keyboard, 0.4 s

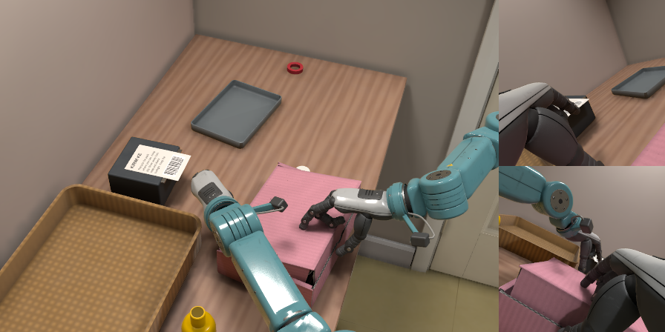R 145 870 721, -49 87 -12, -82 -40 42, 42, tips 14 8 124, 15 87 125, 7 43 74. L -51 884 826, 5 85 52, 62 38 -68, 71, tips 15 12 122, 16 -104 124, 6 -44 74. Base. Camera 960, 1 69 72, 100 -1 0

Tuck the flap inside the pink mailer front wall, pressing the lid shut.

R> d3 f25 s1 k2 l4 x1 thumb 1 1 0 index 0 -1 0 middle -1 0 -1 L> z5
